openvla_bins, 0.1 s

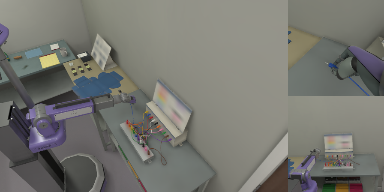R -139 53 1824, -30 43 85, 84 -31 45, 0, tips 16 39 122, 17 61 122, 7 32 70, -8 28 64, -17 31 56. Base. Camera 1392, -3 -71 -70

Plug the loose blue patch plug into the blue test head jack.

127 129 125 127 133 126 0 128 128 128 128 128 128 128 128 128 128 128 128 128 128 128 128 128 128
